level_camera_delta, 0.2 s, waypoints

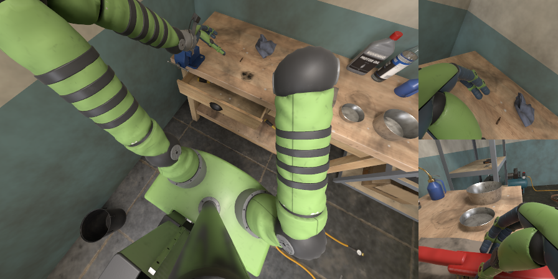R 563 616 449, 45 75 48, 81 -13 -56, 35, tips 16 20 147, 24 69 144, 6 70 144. L 42 434 636, 82 53 20, 27 -5 -96, 118, tips 15 27 141, 23 -110 144, 6 -110 144. Camera 688, 0 93 36, 100 0 0

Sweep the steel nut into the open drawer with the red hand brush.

R493505503497500499485t504531498i498479493m500487495 L500500500500500500500
